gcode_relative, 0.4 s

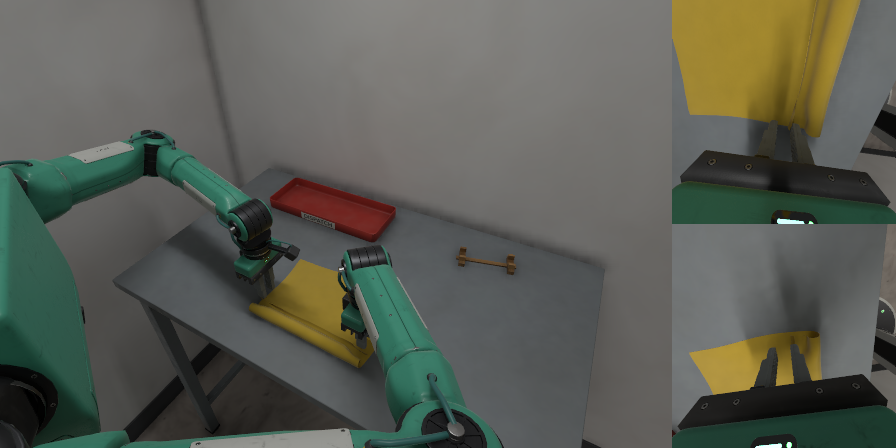R 583 -89 918, 0 1 -100, -91 -41 0, 20. L 470 158 919, 1 0 -100, -91 -41 0, 20. Base. Camera 279 -504 1627, 40 68 -62, 84 -54 -4

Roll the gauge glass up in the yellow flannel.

T1 G91 G1 X0.1 Y0.2 Z2.1
T2 G91 G1 X0.4 Y-0.2 Z1.9
